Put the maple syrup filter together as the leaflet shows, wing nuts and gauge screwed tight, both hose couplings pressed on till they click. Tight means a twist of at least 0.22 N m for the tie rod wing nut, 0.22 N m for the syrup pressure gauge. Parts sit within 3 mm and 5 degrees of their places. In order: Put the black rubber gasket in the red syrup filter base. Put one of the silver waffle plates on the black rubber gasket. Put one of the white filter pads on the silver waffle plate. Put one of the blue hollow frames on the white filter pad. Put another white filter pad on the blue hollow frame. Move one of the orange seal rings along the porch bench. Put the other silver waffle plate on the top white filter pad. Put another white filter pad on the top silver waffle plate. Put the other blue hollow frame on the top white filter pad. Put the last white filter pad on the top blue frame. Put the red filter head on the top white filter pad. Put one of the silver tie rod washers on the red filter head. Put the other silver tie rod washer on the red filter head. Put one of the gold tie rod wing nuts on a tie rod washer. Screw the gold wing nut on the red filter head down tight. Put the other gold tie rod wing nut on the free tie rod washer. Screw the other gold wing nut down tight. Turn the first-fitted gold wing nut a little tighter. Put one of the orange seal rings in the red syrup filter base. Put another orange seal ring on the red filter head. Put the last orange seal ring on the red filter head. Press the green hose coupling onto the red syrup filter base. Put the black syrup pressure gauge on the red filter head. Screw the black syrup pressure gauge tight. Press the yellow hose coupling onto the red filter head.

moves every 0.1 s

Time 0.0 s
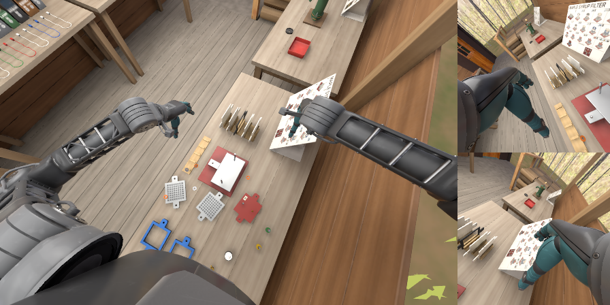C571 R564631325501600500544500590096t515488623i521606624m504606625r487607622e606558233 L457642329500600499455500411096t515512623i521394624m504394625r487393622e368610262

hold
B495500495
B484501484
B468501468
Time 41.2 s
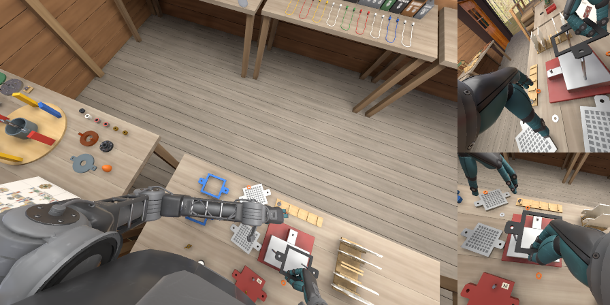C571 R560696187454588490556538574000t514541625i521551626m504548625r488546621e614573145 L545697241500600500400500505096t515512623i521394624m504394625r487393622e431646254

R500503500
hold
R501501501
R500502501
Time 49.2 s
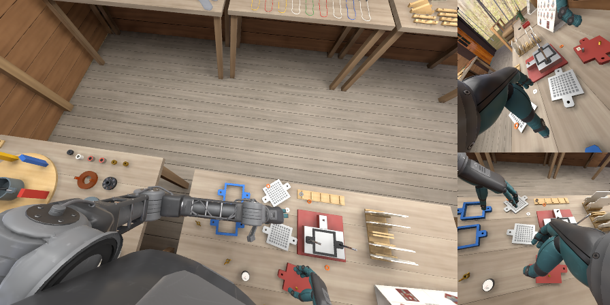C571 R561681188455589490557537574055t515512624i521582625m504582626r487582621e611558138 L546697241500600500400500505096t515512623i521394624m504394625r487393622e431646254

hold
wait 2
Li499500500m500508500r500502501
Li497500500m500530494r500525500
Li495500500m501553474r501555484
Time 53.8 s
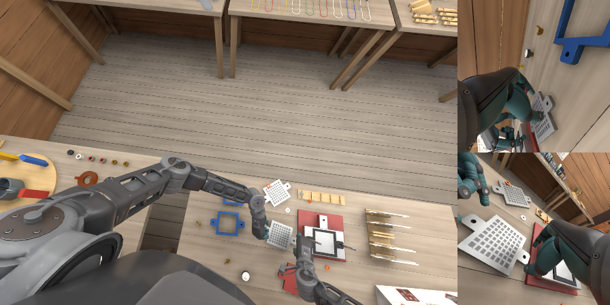C570 R582717216516598494534500594029t515516624i515577625m506543575r490540566e616599168 L546717230560577478534500594029t515484624i515423625m506457574r490460566e454632281

hold
hold
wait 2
R502510501 L500510500
R503520501 L500519501
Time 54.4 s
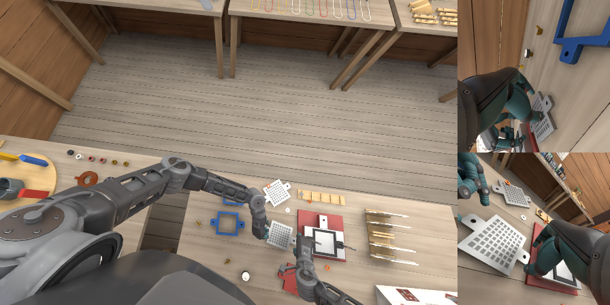C570 R583717216516598494534500594029t515516624i515577625m506543575r490540566e616599169 L546717230560577478534500594029t515484624i515423625m506457574r490460566e455632280

R502521501 L500520500
R501516500 L500516501e506502490
R501513500 L500513501e506502493
R501511500 L499511500e504502493
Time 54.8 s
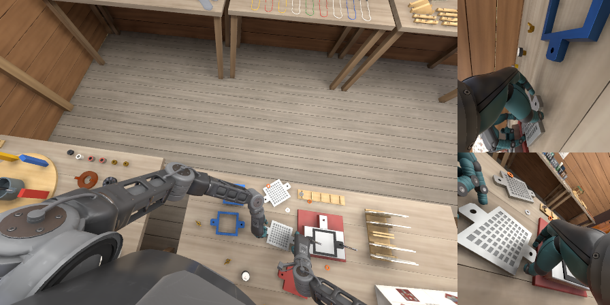C570 R584726217516598494535500594029t515516624i515577625m506543575r490540566e614604171 L546726230560577478534500594029t515484624i515423625m506457574r490460566e458634275

R500506500 L500506499e502501495
Ri500501500 L499504500t501500500e501501498
R499505499i500502500 Li500499501e501501499
hold
R500504499500499500500t501505500i501496500 Lt502495500i501504501
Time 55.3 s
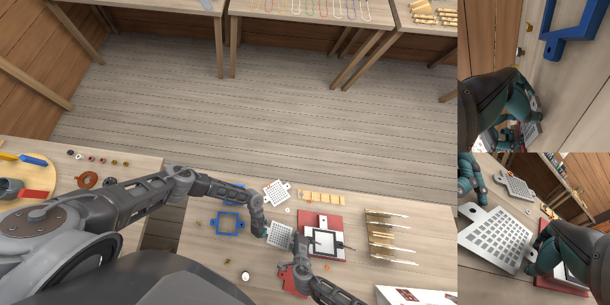C571 R582728212516598494535500594030t514515624i514576625m506543575r490540566e612606167 L544728226560577477535500594029t513484624i514423625m506457574r490460566e457635270

R500502499 L500501500i501505500
R500499499 L500498500i501506500
Rt500505500i500495500 Lt502495500i501507500
Rt500504500i500496500 L500500500i500506500
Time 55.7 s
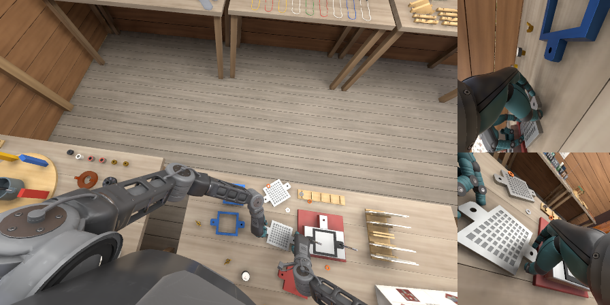C570 R584726217516599494534500594024t515519624i515573625m506543575r490540566e614604171 L546726230560577478534500594023t515480624i515427626m506457574r490460566e458634275

R500500500t500504500i500496500 Lt500496500i500506500
Rt500504500i500496500 Lt500496500i500506500
Rt500504500i500496500 Lt500496500i500501500
Rt500504500i500501500 Lt500499500i500503499
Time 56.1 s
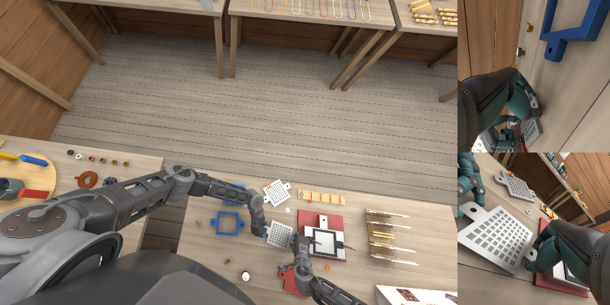C570 R584726217516599494534500594018t515524624i515570625m506543575r490540566e614604171 L546726230560577478534500594017t515476624i515431626m506457574r490460566e458634275

Rt500504500 Lt501488497i502515496m500500499r500500499
Rt499500500i500499500 Lt502477493i504527491m500500497r500500497
Rt501511497i501486497m500500498r500500498 Lt503473491i505529489
R500499500t502523493i503475493m500500497r500500497 L500499501t502481494i503521493m500500497r500500497
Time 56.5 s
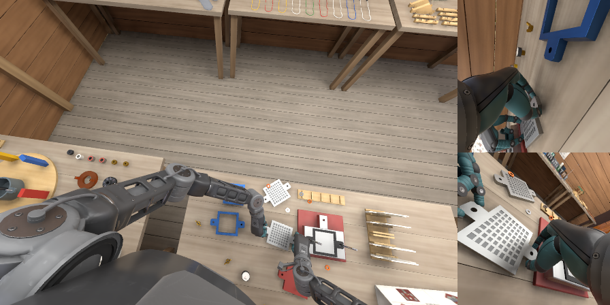C570 R584726217516599494534500594017t515525624i515571625m506543575r490540566e614604171 L546726230560577478534500594014t515475624i515434625m506457572r490460564e458634274

R500493500t503531488i505468488m500500497 L499493501t501485496i501517495m500500497r500500497
R500484500i505470488m500500497r500500497 L498486501t499482495i499520493m500500497
R501470501t503532488i506470488m500500497r500500497 L501471500500500499500t502478493i503523492m500500497r500500497
R501460500t503531488m500500497 L501460500t503474492i505525491m500500497r500499497e489486528
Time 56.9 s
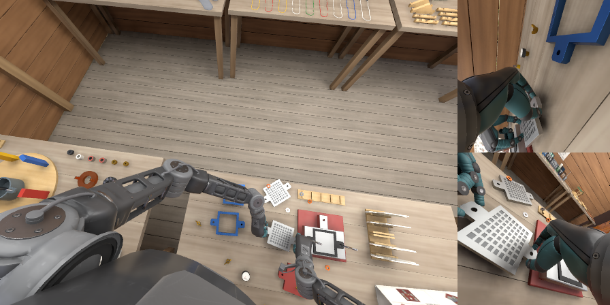C570 R584719217516598494534500594013t515527624i515568625m506543570r490540562e616600168 L546720230560577478534500594015t515475624i515434625m506456568r490460560e455632279

R500453500m500500497r500500497 L500452500t503471490i505528489m500500497e490482532
R501449500 L500449500t504468489i505531487m500500497r500499498e492480530
R501448500m500500497r500501497 L500449500t503469488m500500497r500499498e493480527
R501451500 L500450500m500499498e496480524
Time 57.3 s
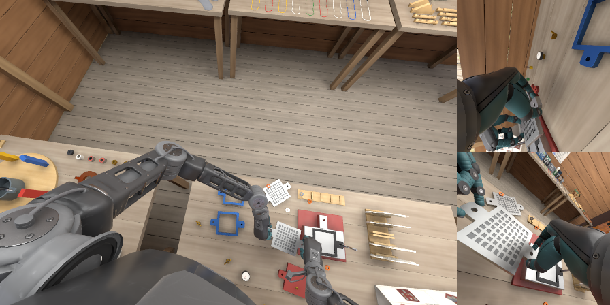C570 R584699217516598494534500594013t515527624i514568625m507543567r490540559e619585160 L546699230561577478534500594014t515475624i515435625m506456564r490458557e452624292

R500460500m500500497r500501498 L501459500t504468488i506530487r500499499
R500471500 L500471500
R500485500 L500485500
Rm500501499r500501499 L500494500
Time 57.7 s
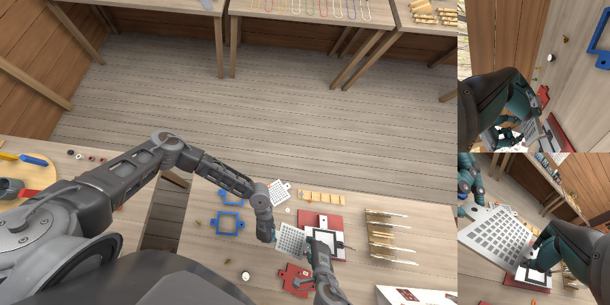C570 R584686217516598494534500594013t515527624i515568625m507543564r490541557e619576154 L546686230561577478534500594015t515475624i515434625m506456563r490457556e451619298

R500499500
hold
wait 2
R501500500 L501500501
hold
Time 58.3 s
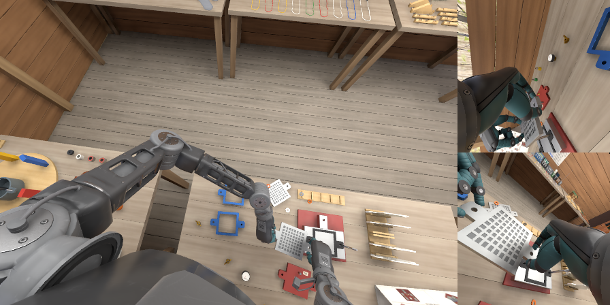C570 R584686217516599494534500594014t515527624i515568625m507544563r490542556e619575154 L546686230561576478534500594015t515475624i515434625m506456563r490457556e451619297

R501500500 L501500500
hold
hold
hold
B502496496
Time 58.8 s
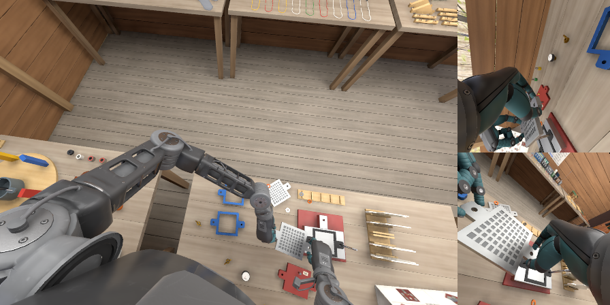C570 R584686217516599494534500594014t515527624i515568625m507544563r490542556e619575154 L546686230561576478534500594015t515475624i515434625m506456563r490457556e451619297

B505485485
B509471470
B514458456
B519450447
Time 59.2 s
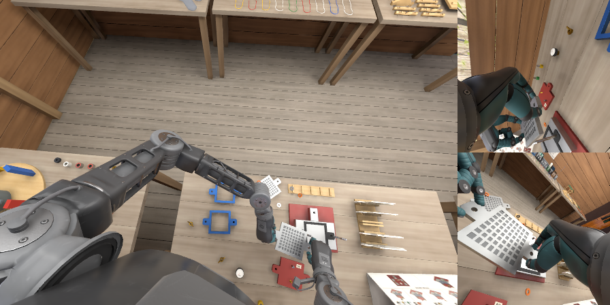C571 R583688210516598493537500593014t515527624i515568625m507544563r490542556e616577146 L546688224560576476537500593015t515475624i515434625m506456563r490457556e453621295

Rt502531488i506469488m500501499r500501500 B522447443
B522450446
B521459454
B516472467
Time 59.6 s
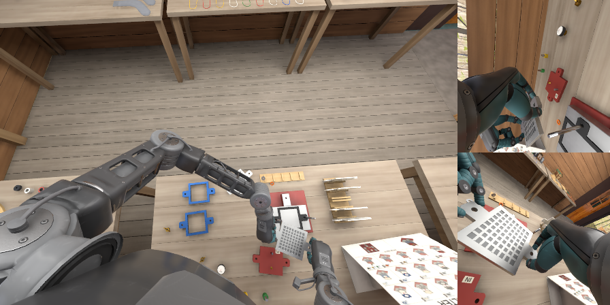C570 R587683213516598493537500593014t515527624i514568625m507545562r490543556e619572149 L549683227560576476537500593015t515475624i515434625m506456563r490457556e455616297

B508487483
hold
L497500501
hold
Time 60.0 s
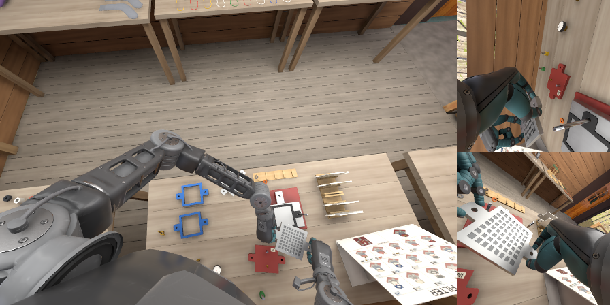C571 R581689209516599494535500594014t515527624i514568625m507545562r490543556e615579145 L543690223560577477536500593015t515475624i515434625m506456563r490457556e449622291

hold
hold
hold
R505500512504495512500 L501500505499495497500
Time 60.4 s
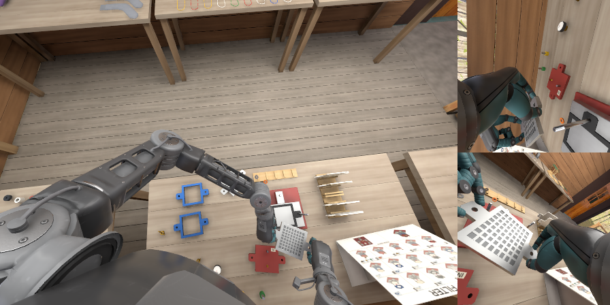C571 R581689209514599494535500594014t514527624i514568625m507545562r490543556e615579145 L544689223561576477535500594015t515475624i515434625m506456563r490457556e449622291

R510500524508490523500 L501501510498489493500
R512499528507487526500 L502501512498487492500
R510499527505487524500 L502501511498488493500
R510498529505488522500 L503501511499488494500
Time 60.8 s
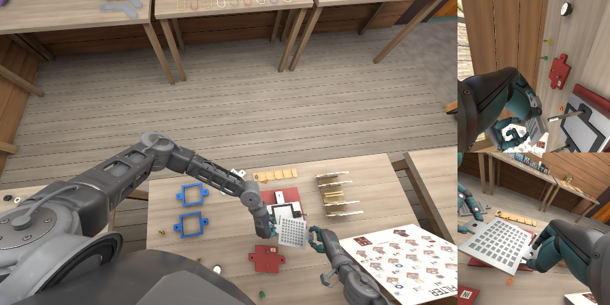C571 R585690221479598503518501598014t514528624i514568625m507545562r490543556e615573143 L545690228571569487518500598015t515475624i515434625m506456563r490457556e441625291

R510499533504486520500 L504501512499486494500
R509501538501483518500 L506501514500483494500
R507500538501484513500 L507501514500483496500e491500500
R504500531500487506500 L506500511500487498500
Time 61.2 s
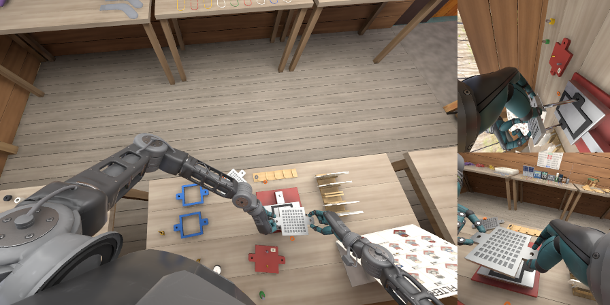C571 R588690236458591499496500600014t513528624i514568625m507545562r490543556e617580152 L548690234576564503496500600015t515475624i515434625m506456563r490457556e435626290

R502500519500491501500 L505499507500492499500
R500500509500495500500 L503500503500495500500
R499500503
hold
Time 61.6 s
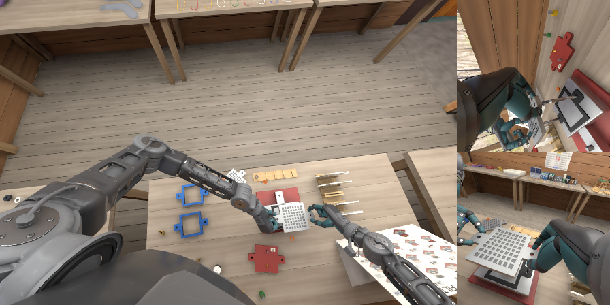C571 R589690240458591496490500599014t513528624i514568625m507545562r490543556e618583157 L548690235576564508490500599015t515475624i515434625m506456563r490457556e434627290

hold
hold
hold
L500501501
R497501499 L500502501
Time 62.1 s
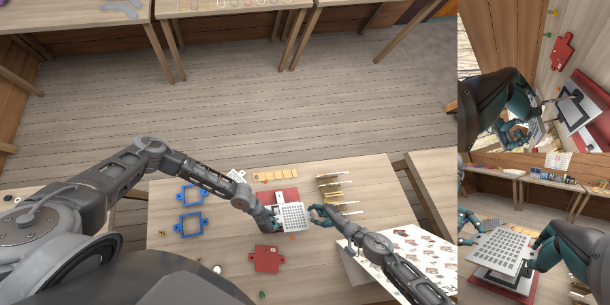C571 R589690240458591496490500599014t513528624i515568625m507545562r490543556e618583157 L548690235576564508490500599015t515475624i515434625m506456563r490457556e434627290

R497502499501500500500 L499504501
R497504499 L499504501501501499500
R497504499501500500500 L499505501
R497504499 L500505501
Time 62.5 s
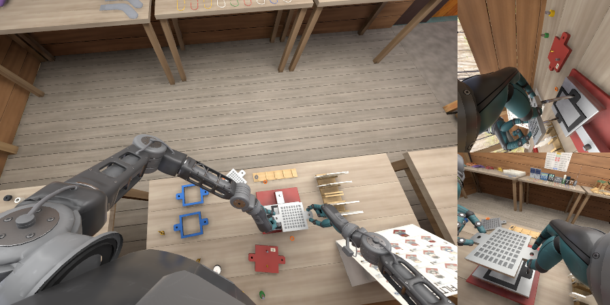C571 R588692240458591496490499599014t513528624i515568625m507545562r490543556e618584157 L548692236577564508490499600015t515475624i515434625m506456563r490457556e434627290

R498505499 L501505500
R498505499 L501505500
R498505499 L501505500
Rt506530488
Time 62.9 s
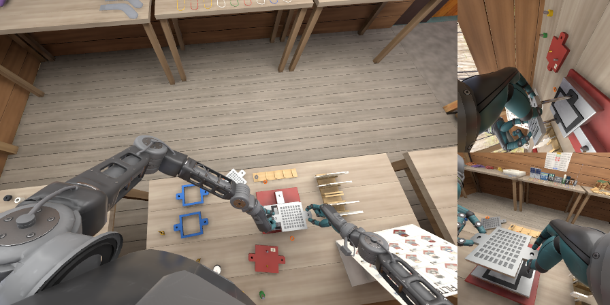C571 R588694240458591497490499600014t513528624i515568625m507545562r490543556e618585158 L548695236577564508490499600015t516475624i515434625m506456563r490457556e434628289

hold
hold
R498511499 L501511500t502468488m500499499
R498522499 L501522500
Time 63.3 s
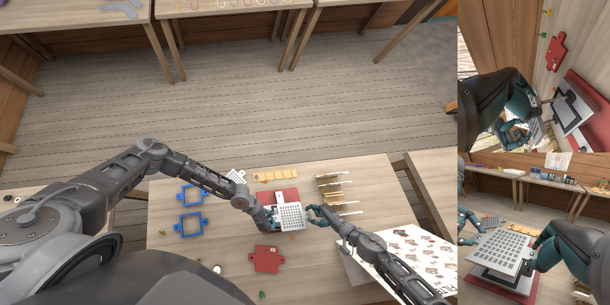C571 R588697240458591497490499599014t514528624i515568625m507545562r490543556e618587158 L548698236577564508490499600015t516475624i515434625m506455563r490457556e435628289

R497529499 L500529500
R498530499 L500529500
R498531499 L500531500
R498530499 L501530500
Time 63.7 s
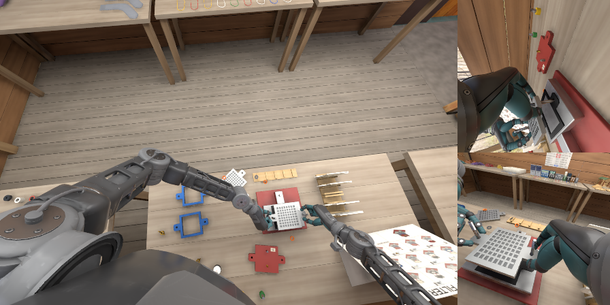C571 R588709240458591496490499599014t514528624i515568625m507545562r490543556e616596163 L548710235577564508490499600015t515475624i515434625m506455562r490457556e435634281

R498527499 L501526500
R499522499 L500521500
R499516499 L500515500
R498511499 L501511500e504504495
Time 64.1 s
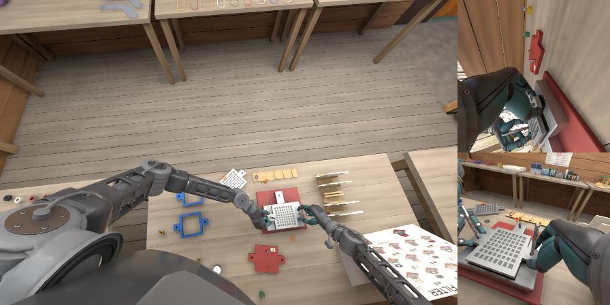C571 R588718240458591496490499599014t514528624i515568625m507545562r490543556e614603165 L548718235577563508490499600015t515475624i515434625m506455562r490457556e435639273

R498506499500501500500 Le504501499
R498503499t503523493i504476492 L501502500t501476492i504523492
R498500499t501508498i501491498 L500501500t500492498i501508498
Rt501499500i500501500 L500500500t500501500i500499500
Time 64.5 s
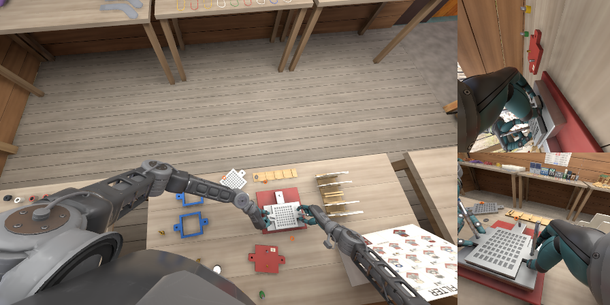C571 R588719240458591497490499600015t513527624i514569625m507545562r490543556e613604165 L548719235577563508490499600016t515476624i515434625m506455562r490457556e436639273

Rt501497500i500503500 Lt501503500i500497500
Rt501496500i500505500 Lt501505500i500495500
R500500499t501489500i500510500m500499505r500498504 Lt500510500i500489500m500501505r500501504
R501498499t501491500i501508500m500499506r500499505 L499499500t500507500i500491500m500502507r500502506
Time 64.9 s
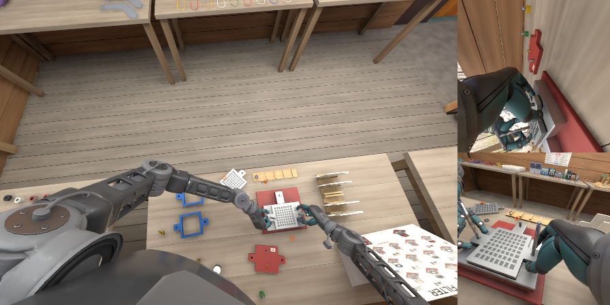C571 R588718240458591497490499600026t514519624i514577625m507545565r490542558e613604165 L548719235577563508490499600028t515483624i515425626m506455565r490458558e436639273

R505490500t501494500i501503500m500500506r500499505 L491492499t499504500i500495500m500501508r500502507
R510480500m500500506r500499505 L482485498t500499500m500501507r500501505
R512472501m500499505r500499505 L478476498t500499500m500500505r500500504
R511467501m500499504r500499504 L480468497
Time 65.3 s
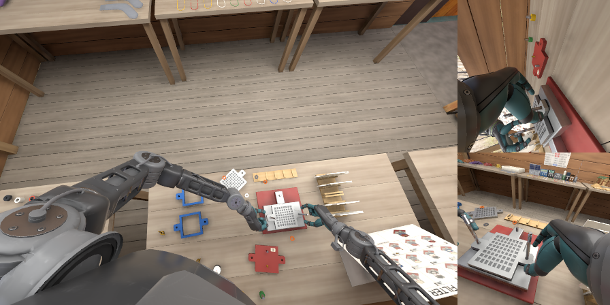C571 R591709240458591497490499600030t515516624i515578625m507544572r490541565e615598163 L541711235577563508490499600029t515484624i515423625m506457573r490460565e430636279

R509459501m500499503 L485458498
R507452501t500501500 L490450499
R506450500 L492446498
R504452499500499500500 L492448498
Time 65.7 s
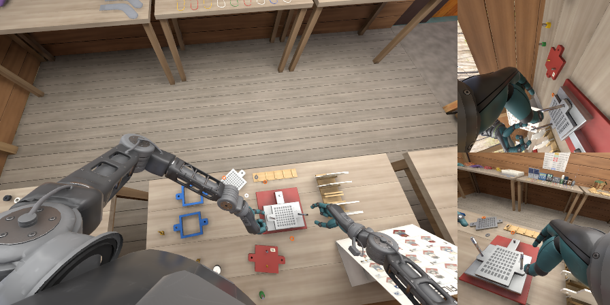C571 R594690240458591497491499600029t515516624i515578625m507543574r490540566e618585157 L536690234577563508490499600029t515484624i515423625m506456574r490459566e424627290

R503461499 L493458499
R503471500 L496469500
R501485500 L498484500500500500500
L500495500
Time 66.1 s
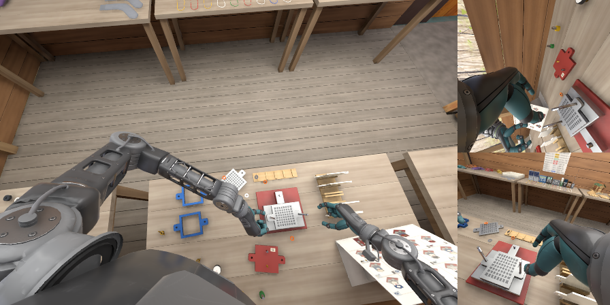C571 R595679240458591497490499600029t515516624i515578625m507543574r490540566e618578151 L534680234577564508490499600029t515484624i515423625m506456574r490459566e418624291

R500500500
L500500500
hold
hold
R499500500 L499500499
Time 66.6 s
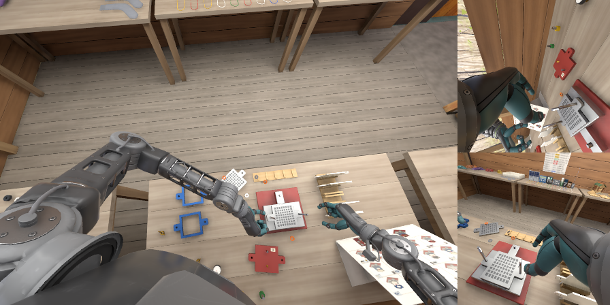C571 R595679240458591497490499599029t515516624i515578625m507543574r490540566e618578151 L534679234577564508490499600029t515484624i515423625m506456574r490459566e418624291

hold
R499500500 L499500500
hold
hold
hold
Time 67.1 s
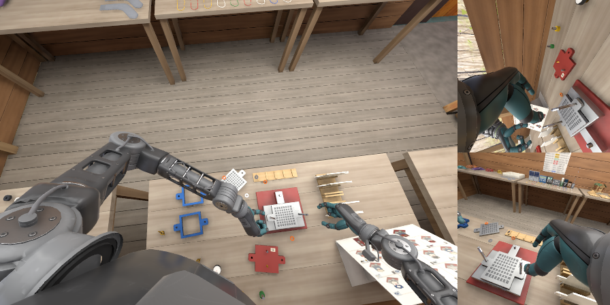C571 R595679240458591497490499599029t515516624i515578625m507543574r490540566e618578151 L534679234577564508490499600029t515484624i515423625m506456574r490459566e418624291

B500500503
B501499512
B502497526
B503494541
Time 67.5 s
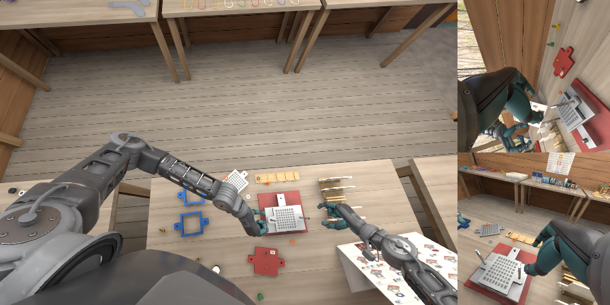C570 R595676250458591496487499599029t515516624i515578625m507543574r490540566e619575160 L535677242576564510488499599029t515484624i515423625m506456574r490459566e418621297

B504492554
B505491564
B506489571
B505488574
